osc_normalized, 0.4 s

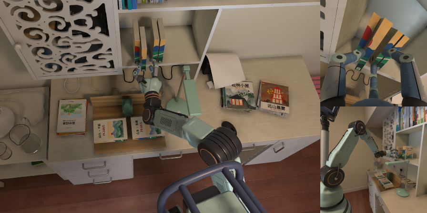R 669 87 427, 97 -26 -3, -26 -97 1, 44, tips 0 -31 146, 26 15 146, -26 15 147. Base. Camera 33 375 1457, 38 -23 -90, -37 -92 8

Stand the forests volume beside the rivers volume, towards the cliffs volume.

[-0.010, -0.091, 0.028, 0.059, 0.130, -0.183, 0.37, 0.000, 0.000, 0.000, 0.000, 0.000, 0.000, 0.000, 0.000, 0.000, 0.000, 0.000, 0.000]
